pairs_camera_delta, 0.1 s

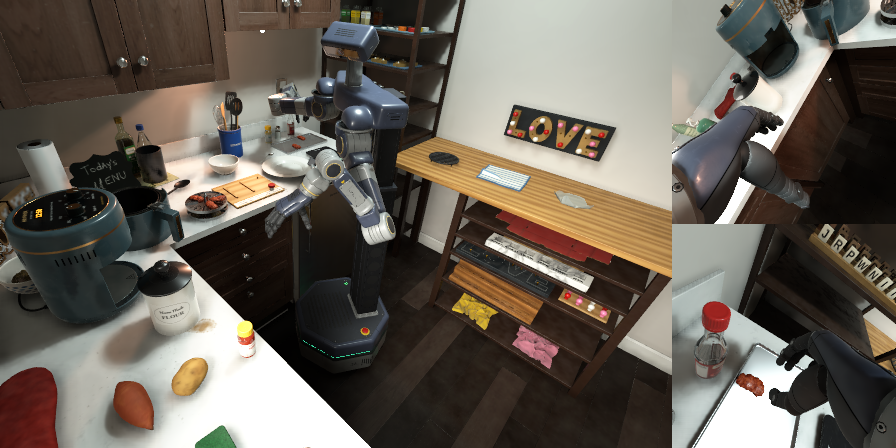R -210 -640 2138, -11 76 64, 69 -41 60, 34, tips 15 22 124, 24 71 126, 6 71 126, -10 40 66, -21 39 59. L -141 12 1050, -5 83 56, 97 -10 23, 96, tips 15 12 123, 21 -106 124, 4 -106 125, -13 -107 122, -28 -104 102. Base. Camera 818, 5 -83 -56

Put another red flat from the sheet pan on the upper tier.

R: position x=+4 y=+22 z=+28 rotation rx=+0.1 ry=+1.9 rz=+2.0 grip=+1 thumb thumb_x=+0 thumb_y=-1 thumb_z=+0 index index_x=+0 index_y=+0 index_z=+0 middle middle_x=+0 middle_y=+1 middle_z=+0 ring ring_x=+0 ring_y=+0 ring_z=+0 little little_x=+0 little_y=+0 little_z=+0 | L: position x=+0 y=+0 z=+0 rotation rx=+0.0 ry=-0.1 rz=+0.0 | base forward=+0 left=+0 turn_left=+0.0
